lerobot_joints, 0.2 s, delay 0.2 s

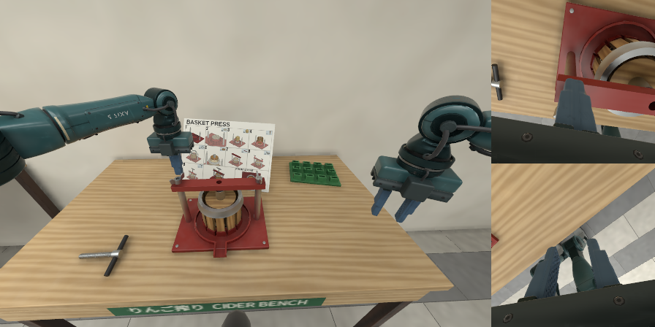R joints 131 72 -122 120 -76 92 71, 366 -323 249, 0 -1 -100, -45 -89 1, 34. L joints 101 27 -101 66 -78 90 34, 575 187 225, -2 -1 -100, -6 -100 1, 0. Torso joints 406. Base. Head -2 34. Camera 118 -3 553, 83 -3 -56, -4 -100 0
{"right_j1.pos": 131.2, "right_j2.pos": 72.4, "right_j3.pos": -121.5, "right_j4.pos": 120.3, "right_j5.pos": -76.1, "right_j6.pos": 91.7, "right_j7.pos": 71.4, "right_grip.pos": 31, "left_j1.pos": 101.2, "left_j2.pos": 27.5, "left_j3.pos": -100.6, "left_j4.pos": 66.0, "left_j5.pos": -77.8, "left_j6.pos": 90.0, "left_j7.pos": 34.3, "left_grip.pos": 0, "t1.pos": 406.2, "forward.pos": 0.0, "left.pos": 0.0, "turn_left.pos": 0.0, "pan.pos": -2.4, "tilt.pos": 34.0}

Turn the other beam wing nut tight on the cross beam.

{"right_j1.pos": 131.2, "right_j2.pos": 72.5, "right_j3.pos": -121.5, "right_j4.pos": 120.4, "right_j5.pos": -76.1, "right_j6.pos": 91.8, "right_j7.pos": 71.4, "right_grip.pos": 31, "left_j1.pos": 102.4, "left_j2.pos": 29.8, "left_j3.pos": -100.7, "left_j4.pos": 76.5, "left_j5.pos": -77.6, "left_j6.pos": 88.5, "left_j7.pos": 51.2, "left_grip.pos": 0, "t1.pos": 406.2, "forward.pos": -0.2, "left.pos": -0.1, "turn_left.pos": 0.0, "pan.pos": -2.5, "tilt.pos": 34.0}
